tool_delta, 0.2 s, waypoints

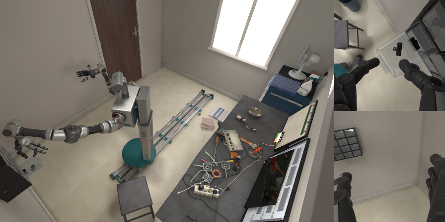R -830 1092 1500, -80 7 -59, -59 5 81, 126, tips 0 -75 145, 23 74 147, 0 74 147, -23 74 147. L -902 1132 638, 15 91 -38, -97 5 -25, 32, tips 0 25 145, 23 -102 129, 0 -24 147, -23 -102 129. Base. Camera 1539, 3 72 70, 100 -4 0

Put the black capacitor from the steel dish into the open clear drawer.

R500500499 L481463479500507500517t500509500i500500501m500492500r500500501 B500500500
